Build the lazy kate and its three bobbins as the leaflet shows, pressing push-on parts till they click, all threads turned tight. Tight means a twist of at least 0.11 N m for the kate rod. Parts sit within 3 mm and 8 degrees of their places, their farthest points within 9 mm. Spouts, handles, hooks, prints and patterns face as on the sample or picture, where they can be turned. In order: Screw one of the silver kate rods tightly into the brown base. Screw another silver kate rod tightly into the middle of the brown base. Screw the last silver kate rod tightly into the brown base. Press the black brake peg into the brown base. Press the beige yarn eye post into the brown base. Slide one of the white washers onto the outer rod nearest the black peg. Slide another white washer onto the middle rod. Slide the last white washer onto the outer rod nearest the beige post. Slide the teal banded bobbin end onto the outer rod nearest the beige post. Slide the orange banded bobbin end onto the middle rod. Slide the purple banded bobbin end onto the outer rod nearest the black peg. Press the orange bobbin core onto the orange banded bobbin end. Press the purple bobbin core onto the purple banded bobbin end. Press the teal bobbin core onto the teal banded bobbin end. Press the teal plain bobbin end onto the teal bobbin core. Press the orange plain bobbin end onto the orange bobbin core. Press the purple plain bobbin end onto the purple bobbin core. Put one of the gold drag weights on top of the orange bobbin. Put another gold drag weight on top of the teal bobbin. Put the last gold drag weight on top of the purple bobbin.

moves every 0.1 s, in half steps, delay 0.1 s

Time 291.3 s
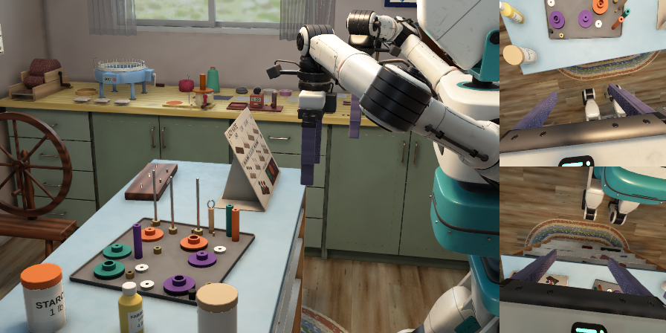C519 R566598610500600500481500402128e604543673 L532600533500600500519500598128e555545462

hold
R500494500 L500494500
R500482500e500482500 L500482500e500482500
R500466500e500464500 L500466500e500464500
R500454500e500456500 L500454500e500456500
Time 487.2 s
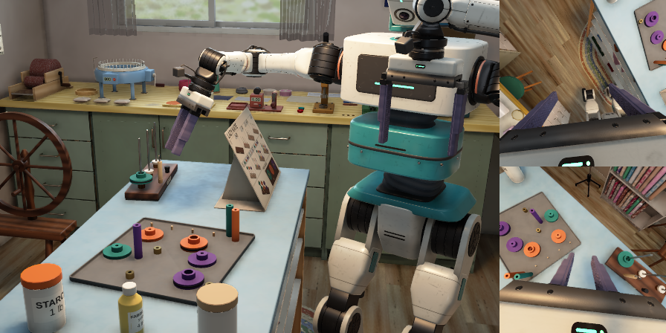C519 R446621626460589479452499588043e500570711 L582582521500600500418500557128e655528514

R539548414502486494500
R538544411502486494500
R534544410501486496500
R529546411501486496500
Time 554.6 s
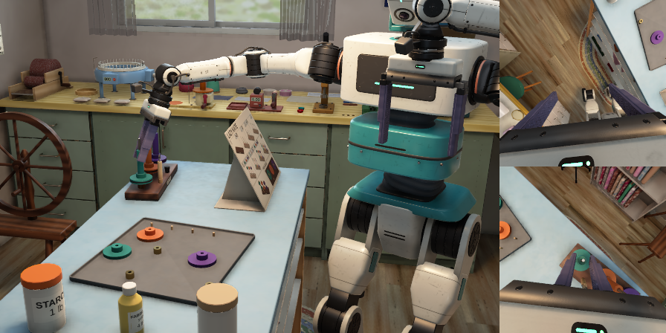C519 R414636665466593483455500589032e503571713 L582583521500600500418500557128e655528514

R501408485e487500489
R501414466
R503452437
R502490411500502500500
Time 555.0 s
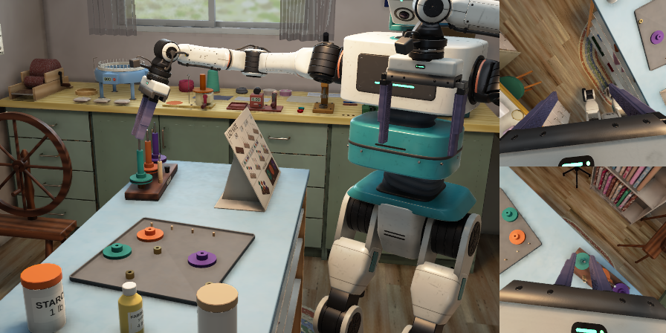C519 R414617662466592482455500589032e500570711 L582583521500600500418500557128e655528514

R503516401
R503530401500502500500
R504538404
R504542404
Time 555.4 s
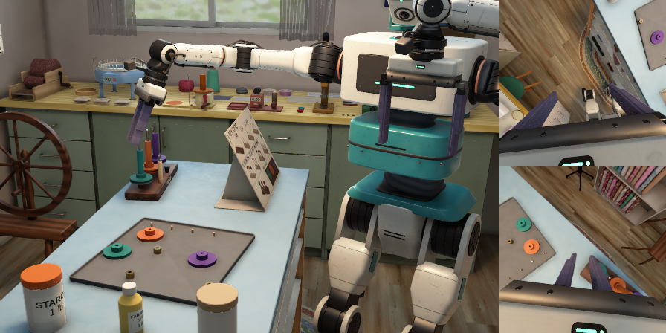C519 R415619641466593483456500590032e492565703 L582583521500600500418500557128e655528514

R504544406
R503544408500502500507
R503544408
R504542406
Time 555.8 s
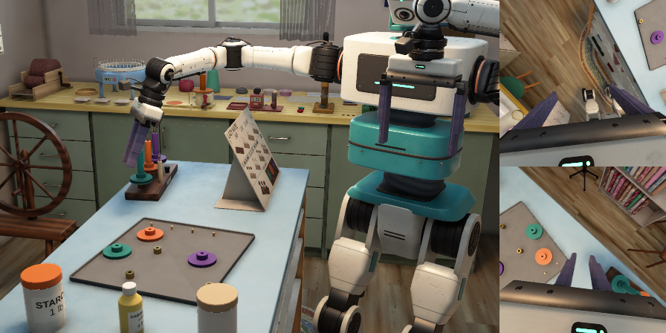C519 R416628620466593484457500590032e483561691 L582583521500600500418500557128e655528514

R503542408e470490422
R504540406497502501500e472490416
R502536403
R504538406500502500500
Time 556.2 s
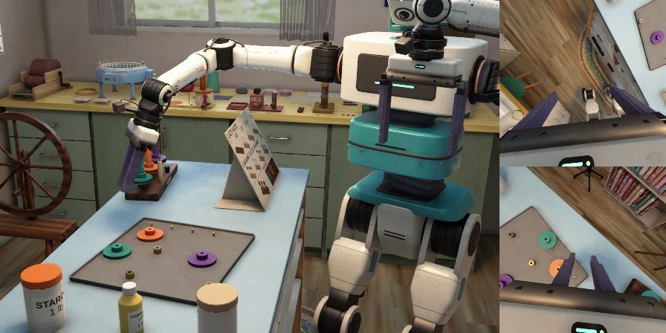C519 R416638599466593484458500591039e476559673 L582583521500600500418500557128e655528514

R504540406
R503538408
R503532418
R504524436
